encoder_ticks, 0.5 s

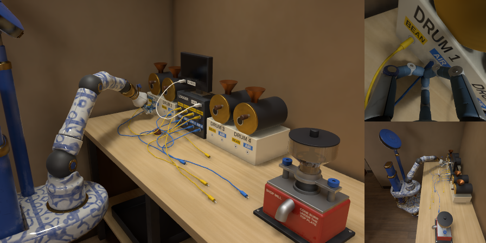R joints -35 37 8 73 -49 35 142, 664 385 46, 73 14 -66, 29 -95 11, 1, tips 0 -10 133, 4 2 130, -9 5 133. Torso joints 277. Base. Camera -171 -1164 599, 53 78 -34, 83 -56 -1
1653,2465,2141,2880,1493,2447,3661,1,0,-10,133,4,2,130,-9,5,133,277,0,0,2048

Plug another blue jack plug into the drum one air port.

1663,2483,2146,2853,1500,2450,3644,1,0,4,123,-9,-6,119,9,-6,117,277,0,0,2048
